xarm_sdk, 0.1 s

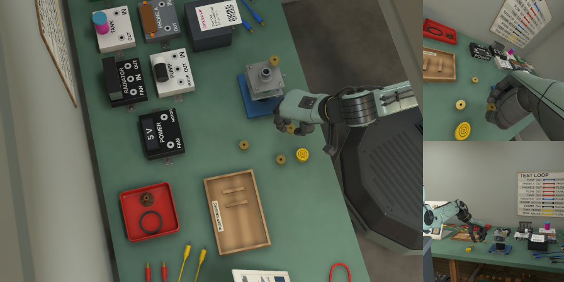R 537 -208 74, 0 0 -100, 46 -89 0, 15, tips 19 38 148, 31 72 150, 8 72 150, -13 52 68. Base. Camera 1046 186 1591, -20 -29 -94, -84 54 1
arm.set_servo_cartesian([537.2, -208.5, 73.9, 179.7, 0.1, 27.2])
arm.set_gripper_position(111)
arm.move_thumb(19.3, 37.8, 148.2)
arm.move_index(30.7, 71.9, 150.4)
arm.move_middle(7.8, 72.1, 149.5)
arm.move_ring(-13.3, 51.9, 67.6)
base.move(0.0, 0.0, 0.0)

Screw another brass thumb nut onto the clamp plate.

arm.set_servo_cartesian([538.4, -211.9, 105.7, 180.1, 0.0, 31.0])
arm.set_gripper_position(4)
arm.move_thumb(20.4, 47.6, 145.6)
arm.move_index(29.7, 65.4, 148.1)
arm.move_middle(7.8, 68.2, 147.8)
arm.move_ring(-13.3, 52.0, 67.6)
